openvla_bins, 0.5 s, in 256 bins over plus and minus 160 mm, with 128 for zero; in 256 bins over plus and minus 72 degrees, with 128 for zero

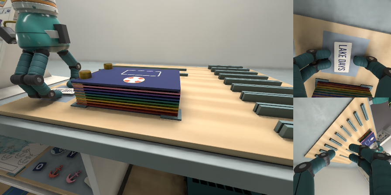R 449 -211 167, -59 69 41, -68 -15 -72, 27, tips 0 -23 145, 12 22 146, -12 21 146. L -187 -11 273, 1 91 42, 10 -42 90, 40, tips 0 29 129, 12 -28 130, -12 -28 130. Base. Head 13 25. Camera 896, 0 -91 -42

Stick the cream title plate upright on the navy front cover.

128 128 128 128 128 128 54 128 128 128 128 128 128 128 128 128 128 128 128 128 128 128 54 128 124 128 128 134 127 128 135 128 128 128 128 128 128
